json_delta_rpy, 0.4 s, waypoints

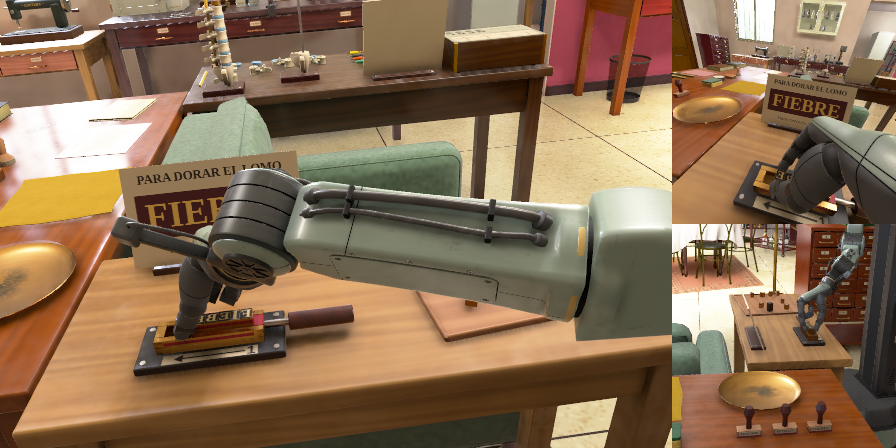R 496 548 828, 12 46 -88, 98 -18 4, 7, tips 22 38 148, 21 75 150, 8 54 76, -13 52 67. Camera -24 452 1213, 86 -15 -49, -21 -98 -7

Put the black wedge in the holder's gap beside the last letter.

{"arm": {"position": {"x": 1.2, "y": -1.3, "z": 15.3}, "rotation": {"roll": -0.1, "pitch": -0.1, "yaw": 0.0}, "grip": 0.16, "thumb": {"thumb_x": -1.3, "thumb_y": -9.6, "thumb_z": 0.9}, "index": {"index_x": -1.0, "index_y": 8.2, "index_z": -0.4}, "middle": {"middle_x": 0.0, "middle_y": -3.0, "middle_z": 5.0}, "ring": {"ring_x": 0.0, "ring_y": -3.0, "ring_z": 7.0}}}
